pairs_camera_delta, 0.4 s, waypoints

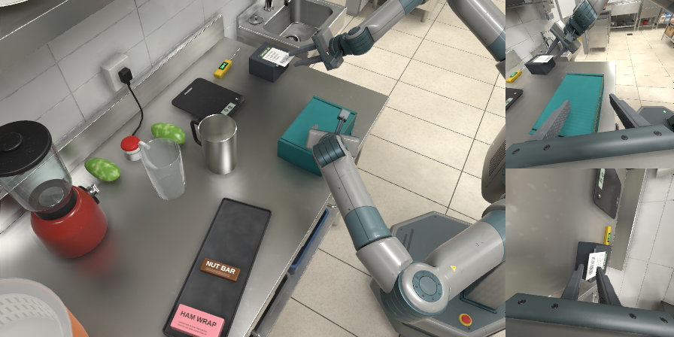R 153 -394 1405, -69 1 73, -50 -74 -46, 31. L 237 -106 1150, 22 -27 94, 97 20 -17, 95. Base. Camera 968, -1 -61 -79

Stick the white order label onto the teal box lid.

R: position x=-27 y=-5 z=+21 rotation rx=+0.0 ry=-0.1 rz=-0.3 grip=-9 | L: position x=-44 y=+54 z=-88 rotation rx=+0.1 ry=+0.4 rz=+0.3 grip=+22 | base forward=+0 left=+0 turn_left=+0.0
